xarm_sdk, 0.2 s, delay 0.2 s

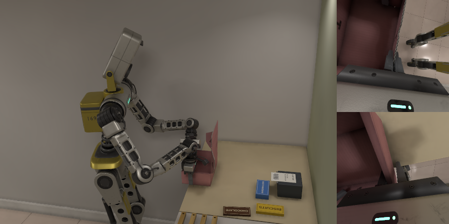R 414 -147 822, 0 0 -100, -24 -97 0, 18. L 406 28 841, -13 -52 -84, -97 24 0, 2. Base. Camera 408 -1735 1897, -5 92 -39, 100 3 -6
right.set_servo_cartesian([414.3, -146.7, 822.4, -179.9, -0.1, -13.7])
right.set_gripper_position(140)
left.set_servo_cartesian([406.3, 28.5, 840.7, 179.8, -32.4, -103.8])
left.set_gripper_position(18)
base.move(0.0, 0.0, 0.0)

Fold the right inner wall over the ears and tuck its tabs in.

right.set_servo_cartesian([414.9, -148.3, 814.6, -179.9, -0.1, -13.7])
right.set_gripper_position(233)
left.set_servo_cartesian([407.8, 33.2, 840.8, 179.5, -32.4, -103.3])
left.set_gripper_position(0)
